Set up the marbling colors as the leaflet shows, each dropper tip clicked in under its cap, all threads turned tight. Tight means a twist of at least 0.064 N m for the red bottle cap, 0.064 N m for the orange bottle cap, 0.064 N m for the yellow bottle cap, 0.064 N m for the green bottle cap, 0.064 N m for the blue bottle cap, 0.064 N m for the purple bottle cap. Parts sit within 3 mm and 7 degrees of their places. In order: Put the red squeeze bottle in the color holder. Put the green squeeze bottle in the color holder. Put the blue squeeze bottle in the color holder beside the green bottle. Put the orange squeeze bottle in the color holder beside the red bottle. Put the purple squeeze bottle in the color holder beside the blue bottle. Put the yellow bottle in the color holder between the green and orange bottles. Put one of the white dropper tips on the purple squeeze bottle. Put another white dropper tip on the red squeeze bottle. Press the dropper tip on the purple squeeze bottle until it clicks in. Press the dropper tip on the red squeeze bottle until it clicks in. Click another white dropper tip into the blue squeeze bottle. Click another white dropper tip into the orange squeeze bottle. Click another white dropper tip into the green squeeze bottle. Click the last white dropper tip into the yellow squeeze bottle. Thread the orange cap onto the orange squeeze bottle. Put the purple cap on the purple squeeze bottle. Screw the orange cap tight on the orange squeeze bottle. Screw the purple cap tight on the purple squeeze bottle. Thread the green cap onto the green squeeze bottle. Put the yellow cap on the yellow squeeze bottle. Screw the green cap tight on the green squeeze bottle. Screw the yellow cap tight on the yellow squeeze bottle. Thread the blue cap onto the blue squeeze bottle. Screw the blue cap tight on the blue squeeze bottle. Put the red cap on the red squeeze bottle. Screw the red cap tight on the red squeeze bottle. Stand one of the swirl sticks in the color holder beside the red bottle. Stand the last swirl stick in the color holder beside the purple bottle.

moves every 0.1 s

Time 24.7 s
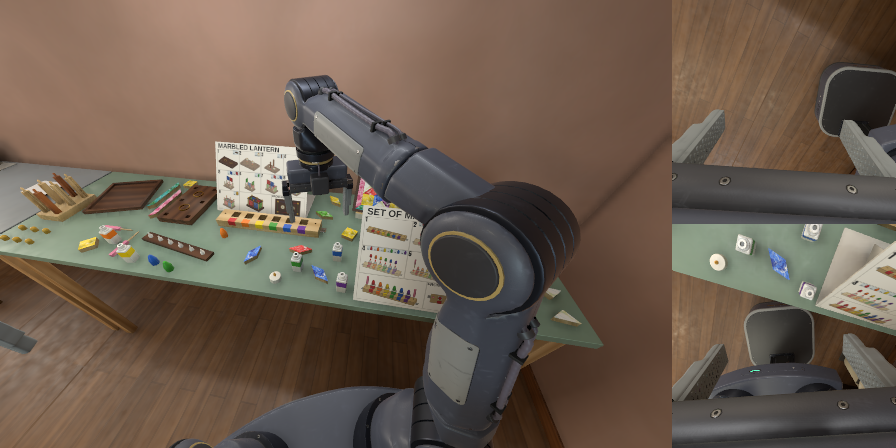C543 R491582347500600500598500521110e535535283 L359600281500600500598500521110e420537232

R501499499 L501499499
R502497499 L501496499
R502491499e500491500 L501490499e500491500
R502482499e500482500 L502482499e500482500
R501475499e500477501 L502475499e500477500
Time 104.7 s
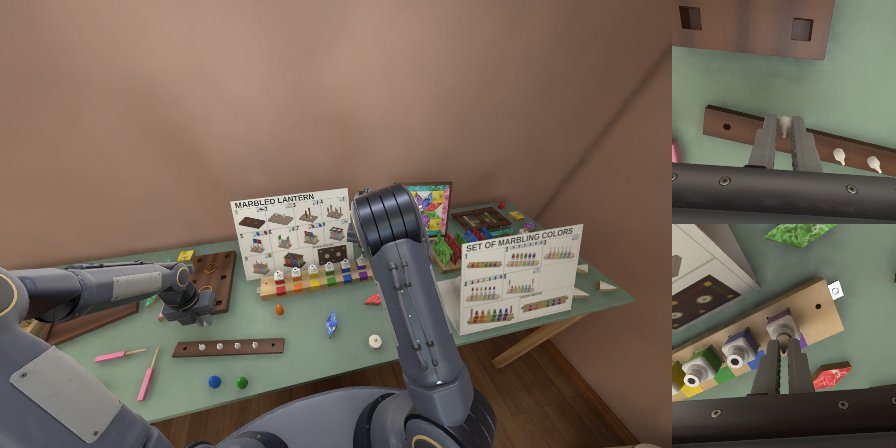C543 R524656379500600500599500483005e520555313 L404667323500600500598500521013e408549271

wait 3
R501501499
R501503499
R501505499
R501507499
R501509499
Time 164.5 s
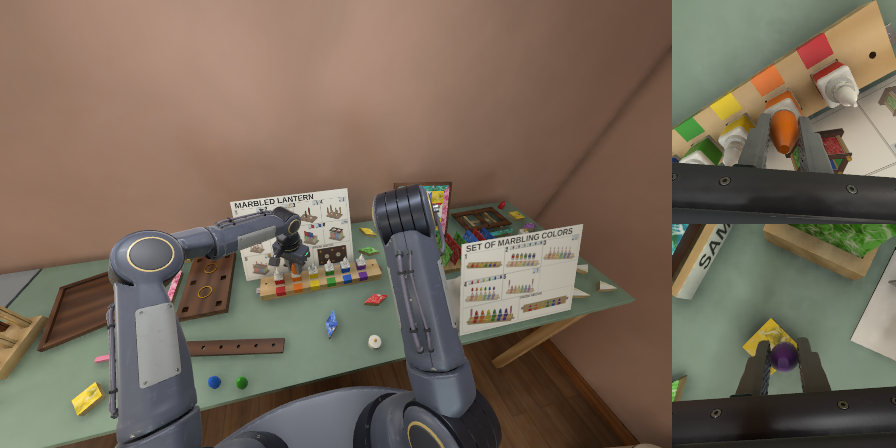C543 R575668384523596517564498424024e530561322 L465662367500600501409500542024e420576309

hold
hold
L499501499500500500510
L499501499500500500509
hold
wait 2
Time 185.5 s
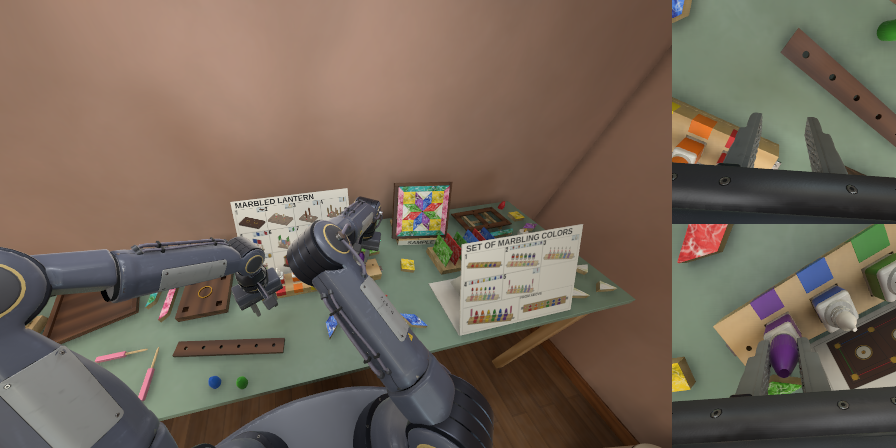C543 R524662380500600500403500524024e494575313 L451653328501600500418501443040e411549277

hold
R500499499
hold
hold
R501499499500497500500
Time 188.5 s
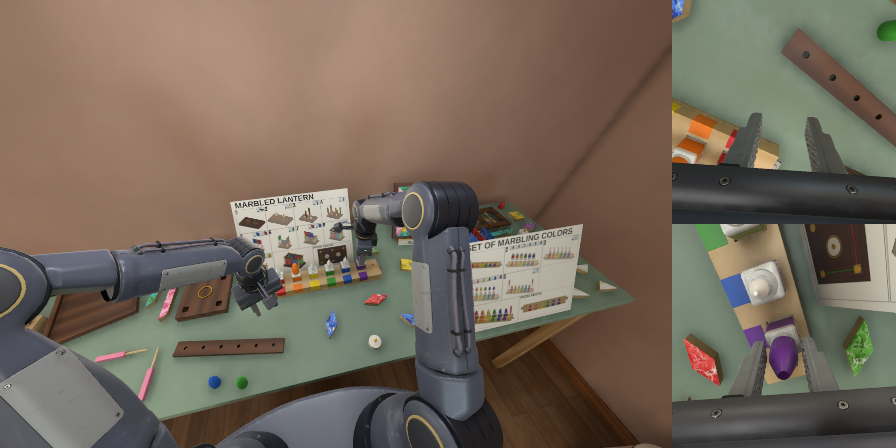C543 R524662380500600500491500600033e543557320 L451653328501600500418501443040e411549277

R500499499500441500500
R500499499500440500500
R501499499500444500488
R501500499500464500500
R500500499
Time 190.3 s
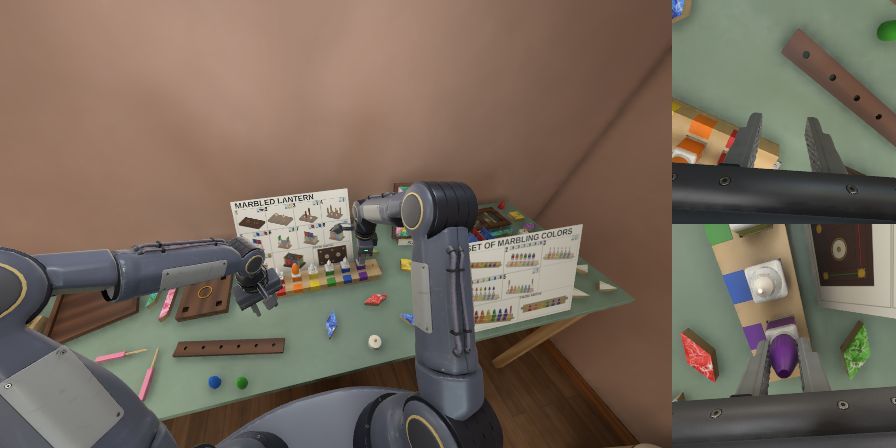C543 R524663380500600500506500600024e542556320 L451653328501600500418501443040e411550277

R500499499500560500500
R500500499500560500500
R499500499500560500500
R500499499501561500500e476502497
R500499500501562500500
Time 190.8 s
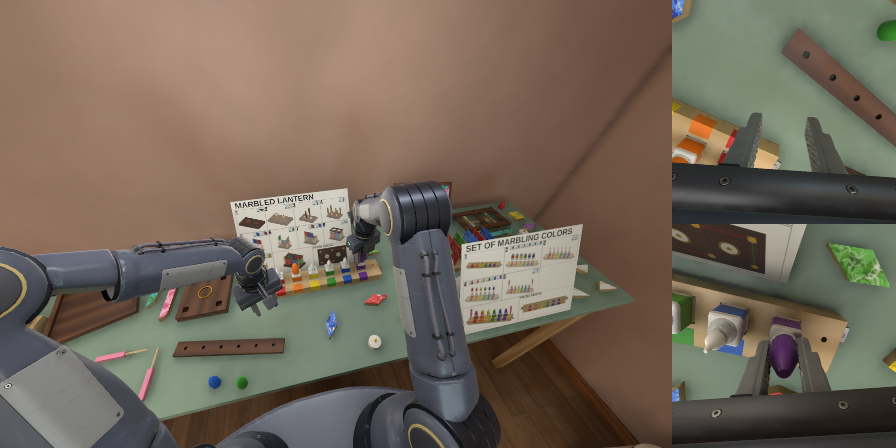C543 R524663380500600500592500540024e531556318 L451653328501600500418501443040e411550277

R500499500501562500500
R500500500500560500500
R500500500501557500500
R500499500501543500500
R500499499501529500500
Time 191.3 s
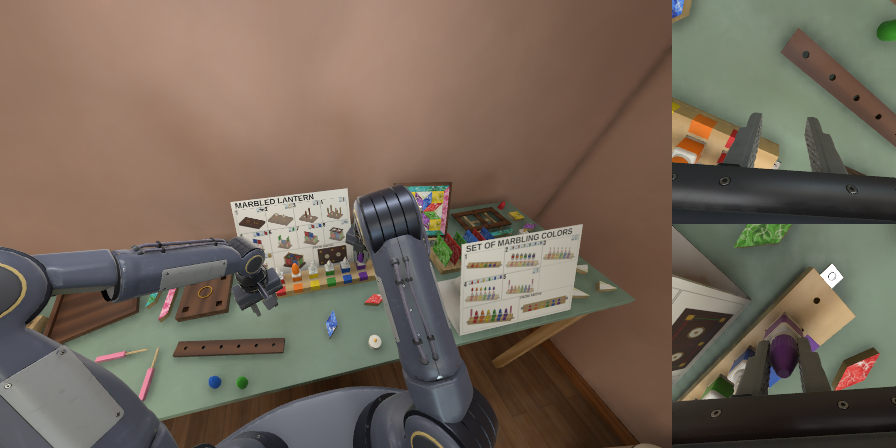C543 R524663380500600499586499449024e521558317 L451653328501600500418501443040e411550277

R500499499501521500500e490503499
R500500499501520500500
R500500500500520500500
R501500500500523501500
R501499499501536501500
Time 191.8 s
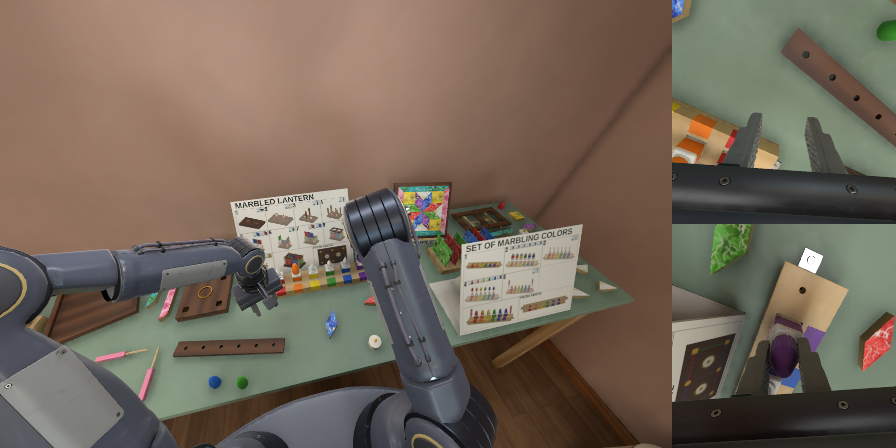C543 R524663380500600499558500419024e517560316 L451653328501600500418501443040e411550277

R500499499501551500500
R500500499500559499500e475512497
R500500499500561500500
R500500499501561500500
R500499499501559500500
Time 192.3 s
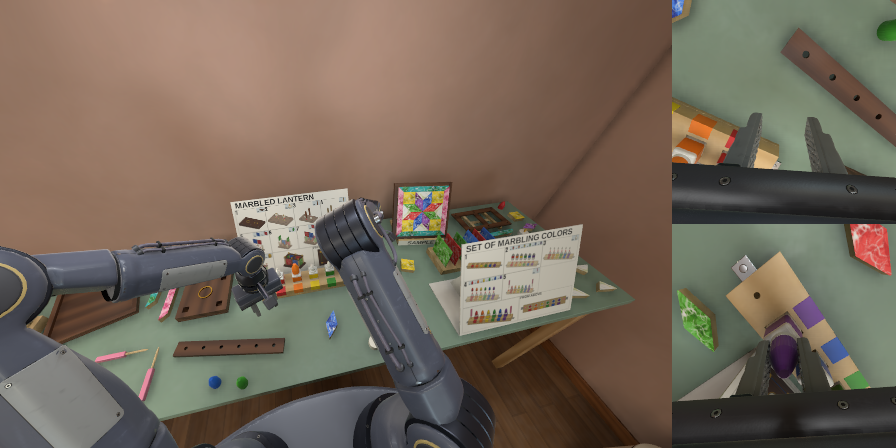C543 R524663380500600500457500410024e506564314 L451653328501600500418501443040e411550277

R500499499500552500500e481515499
R500499499500543500500
R500500499500532500500
R500500499500524500500
R500500499500520500500
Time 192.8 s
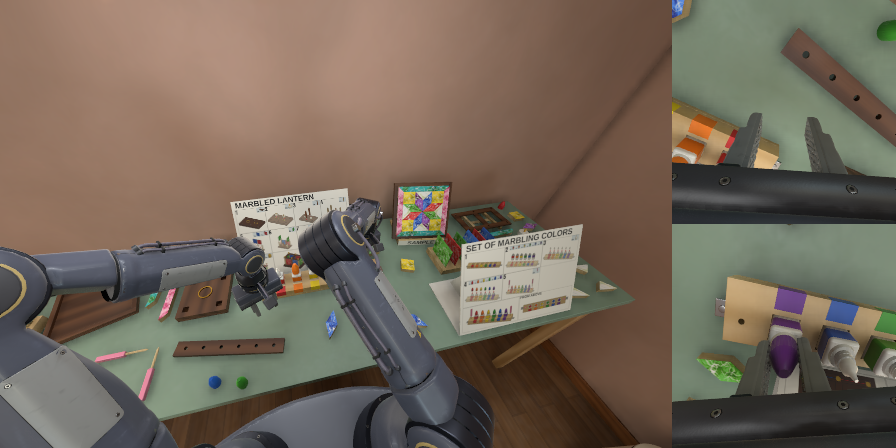C543 R524663380500600500411500454024e499570314 L451653328501600500418501443040e411550277

R500500499500519500500
R500499499500519501500
R500499499501519501500
R500499499501519501500
R500499499500518500500
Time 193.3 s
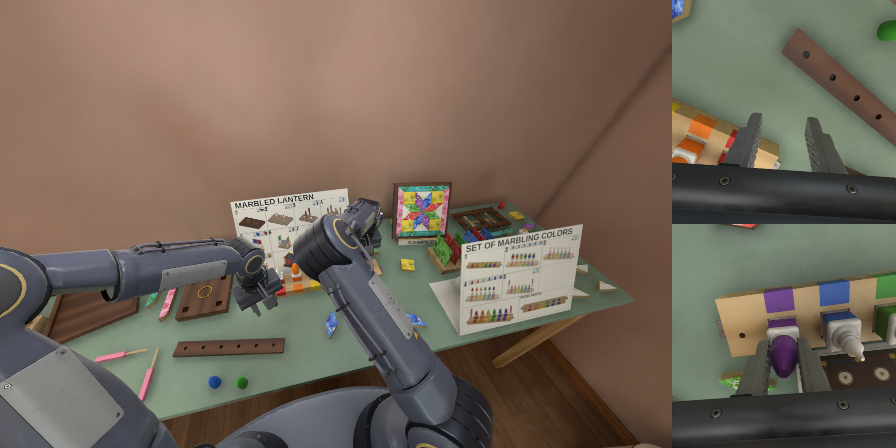C543 R524663380500600500401500487024e497572313 L451653328501600500418501443040e411550277

R500500499500513500500
R500499499500500500500
hold
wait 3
R501499499500500500516
hold
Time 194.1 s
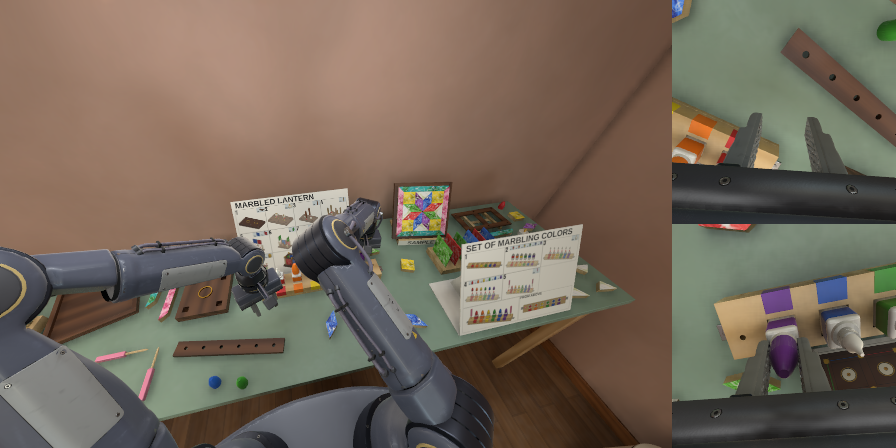C543 R524663380501600500400501490024e497572313 L451653328501600500418501443040e411550277

hold
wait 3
R500500499
hold
R501500499
hold
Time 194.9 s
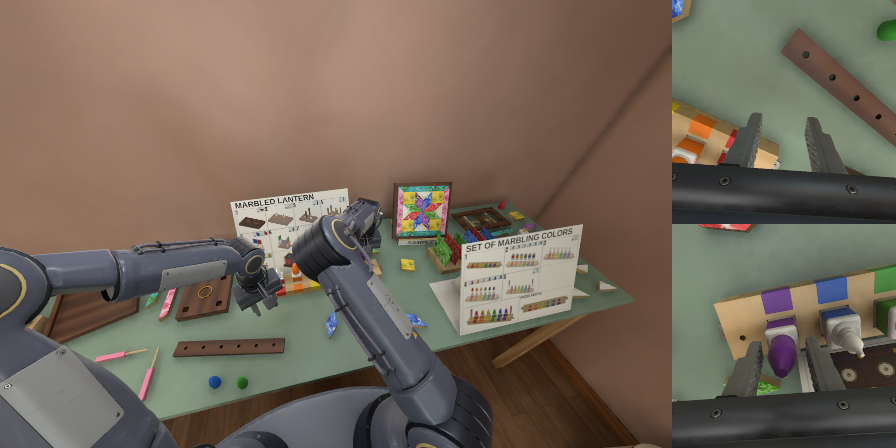C543 R524663380501600500400501490040e497572313 L451653328501600500418501443040e411550277

hold
hold
Le505497500
Le514492499
Le520489497
Le521490497
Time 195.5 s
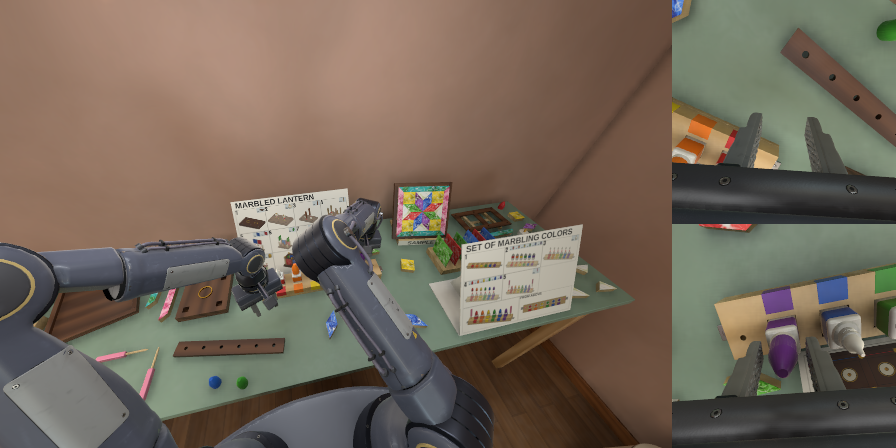C543 R524663380501600500400501490040e497572314 L451653328501600500418501443040e416547276

Le521491497
Le521491498
Le521492498
Le521493498
Le521494499
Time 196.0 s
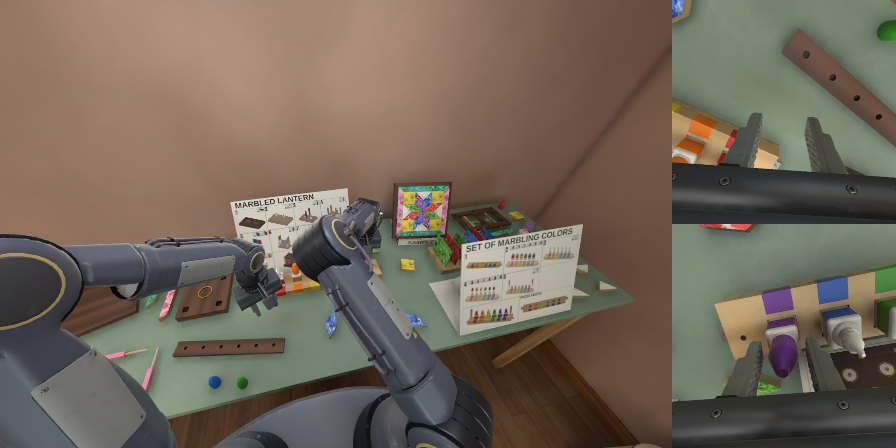C543 R524663380501600500400501490040e497572313 L451653328501600500418501443040e427542274

Le521494499
Le521495499
hold
Le508499500
hold
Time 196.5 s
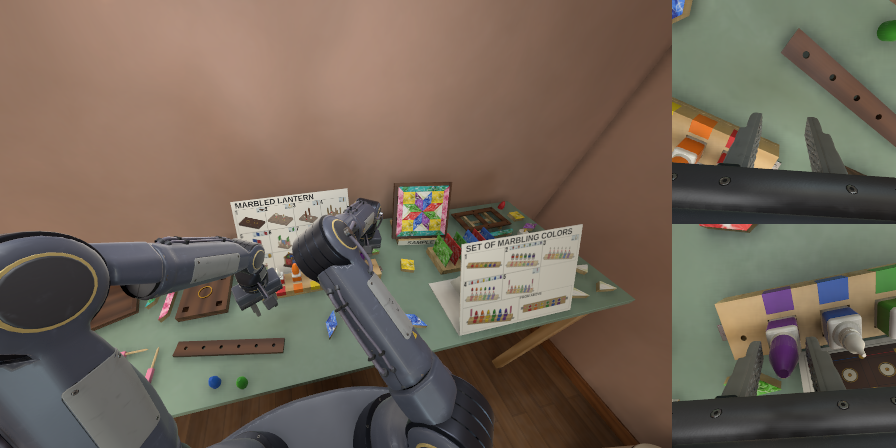C543 R524663380501600500400501490040e496572314 L451653328501600500418501443040e435540273

hold
R500487499 L491501500500493500500
R500475499501500501500 L479504500500485500500
R499469501502498502500 L464506501500476500500
R498472504504497502500 L455508501500470500500
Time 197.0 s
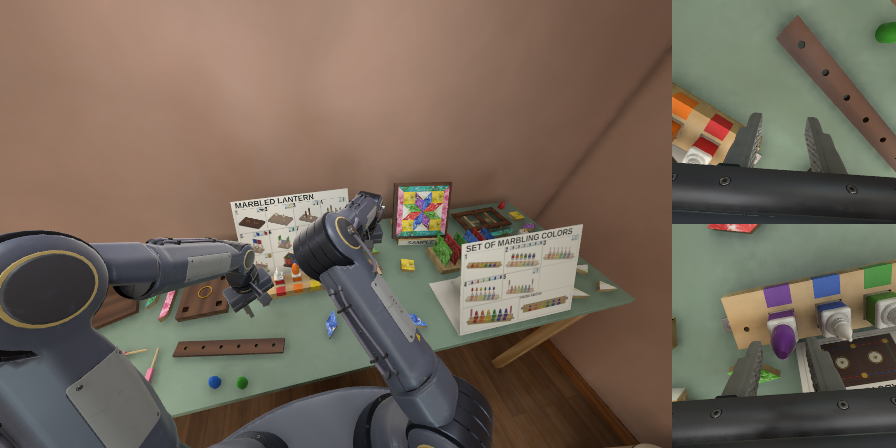C543 R524657380500600501400500490040e498568311 L445654328501600500427501432040e433540273

R496478508505496503500 L454508502500469500500
R494484511506495503500 L458507501500471500500
R492489515508494504500 L468505501500476501500
R490492517509494504500 L480503500500484501500
R491494516508495504500 L491501500500492501500
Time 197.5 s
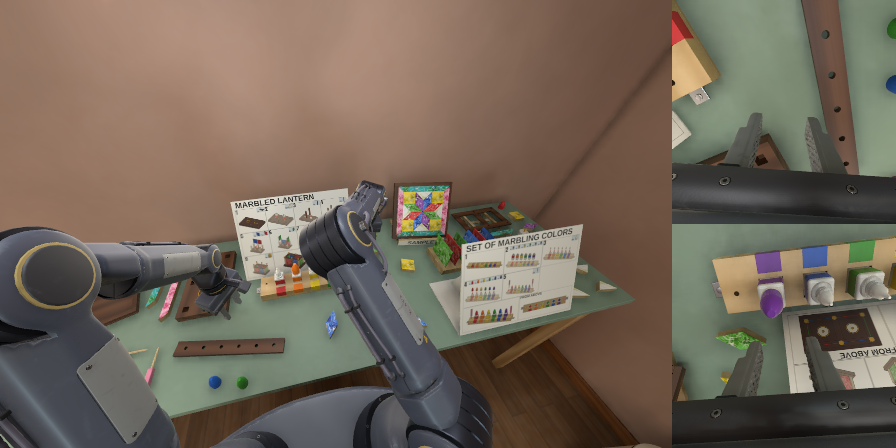C543 R520647387493599513402495480040e501563309 L424658329501600500470500405040e429542276

R493495513507496503500e502499501 L497500499500497500500
R497497506504497502500e500501501
R499499501
R500500499501500500500
hold
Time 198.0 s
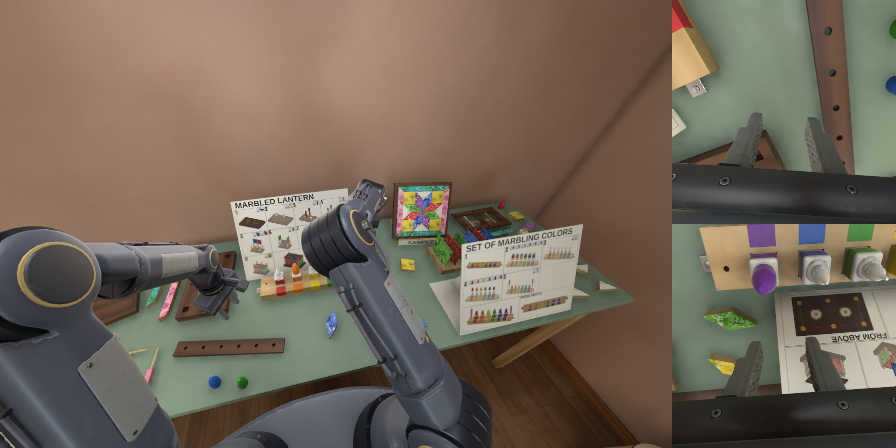C543 R518646391489598519403494475040e502563309 L423658329501600500473500404040e429542276

R501499499
hold
hold
hold
R501499499 L501499500
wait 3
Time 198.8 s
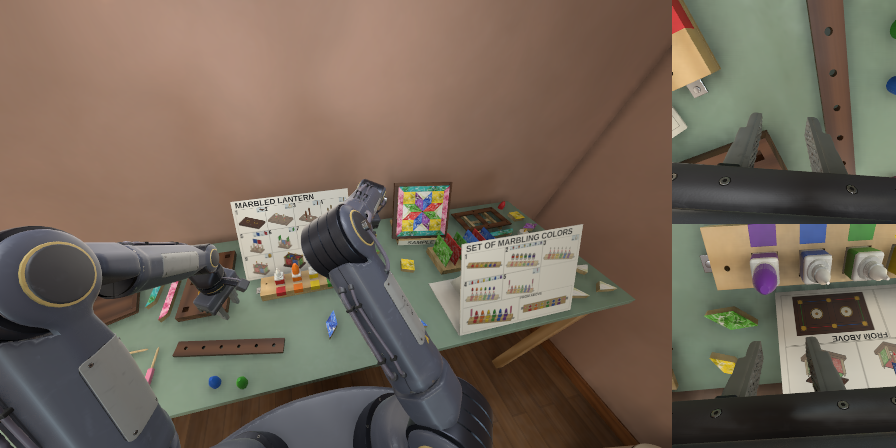C543 R518646391489597520403494476040e502562309 L423658330501600500473500404040e429542276

B500498500
B500493500
B500485500
B500477500
L503499499 B500469500
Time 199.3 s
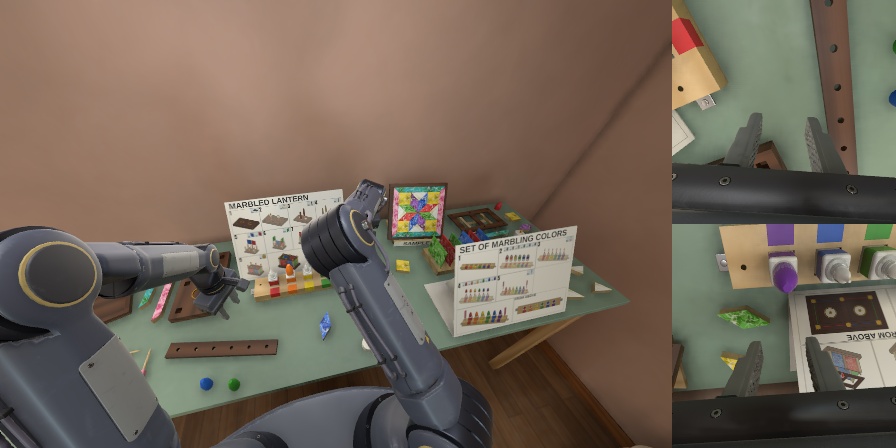C543 R519646391490597520403495476040e503562309 L424658330501600500473500404040e430542276

B501462500
B501455500
B501449500
B500444500
B500438500
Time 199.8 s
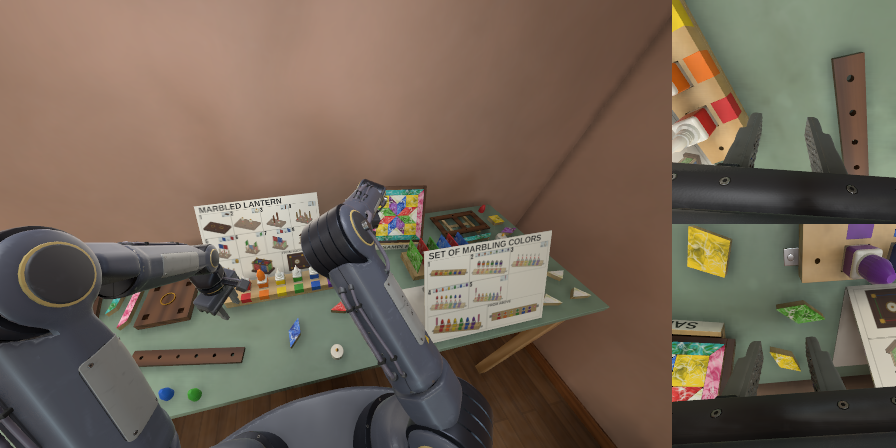C543 R519646391489597520403494476040e499562308 L423658329501600500473500404040e426542275

B501434500
B501430500
B501429500
B501428500
B501425500
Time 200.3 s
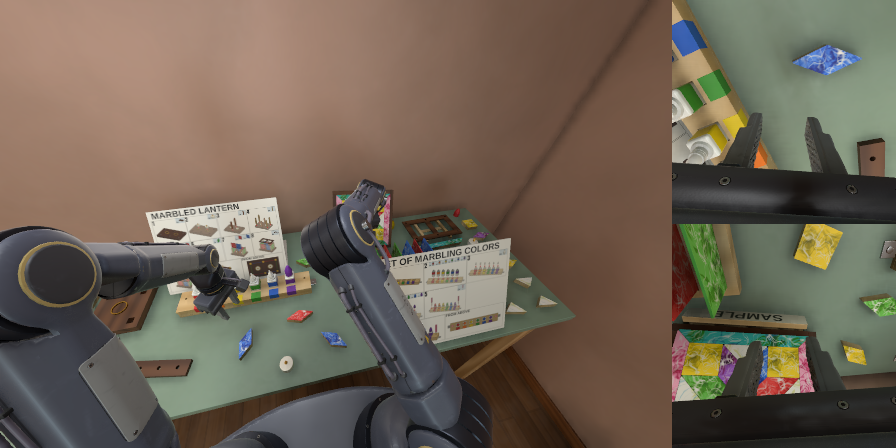C543 R518646391489597520403494476040e502562309 L423658329501600500473500404040e429542276

B500426500
B500427500
B501430500
B501434500
B501436500
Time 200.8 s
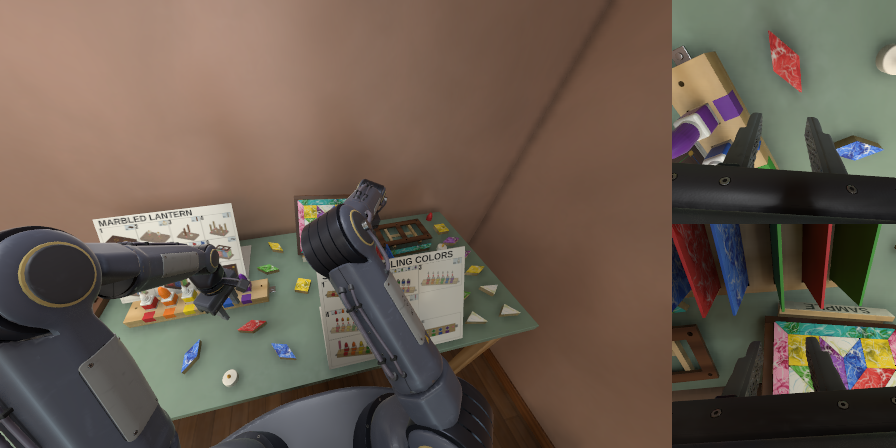C543 R518646391489597520403494476040e501562309 L423658329501600500473500404040e428542276

B501440500
B500445500
B500453500
B500459500
B501465500
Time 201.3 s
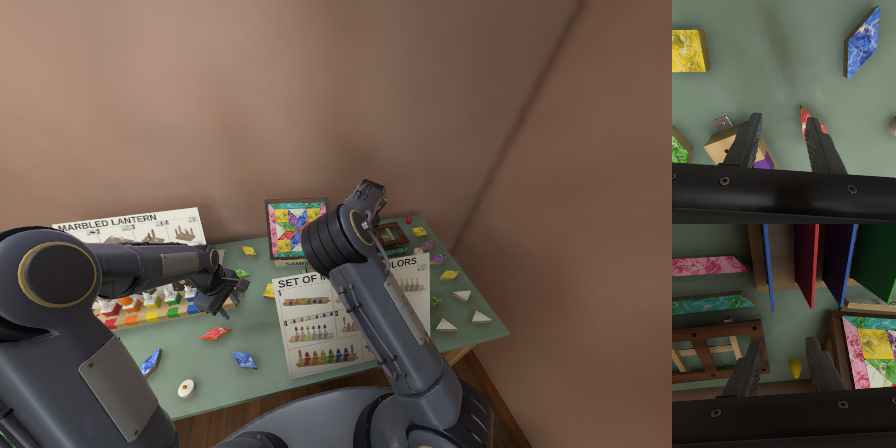C543 R518646391489597520403494476040e500562308 L423658329501600500473500404040e427542275

B500472500
B500481500
B500489500
hold
hold
